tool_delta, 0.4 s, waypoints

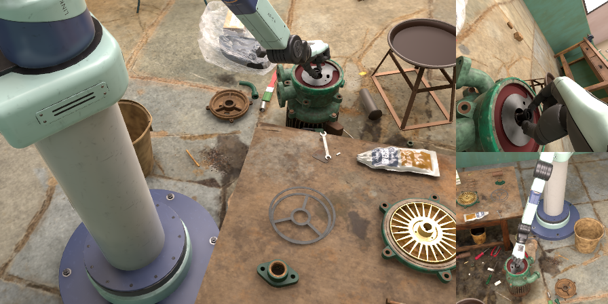R 216 869 1032, 38 92 5, 41 -22 88, 10, tips 15 29 124, 15 63 125, 7 45 63, -10 43 56, -22 42 51. Camera 1187, -5 77 64, 100 6 0

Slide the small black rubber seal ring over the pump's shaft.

R501504501499501501490t502520493i503481493m500500501r500500500l501500501
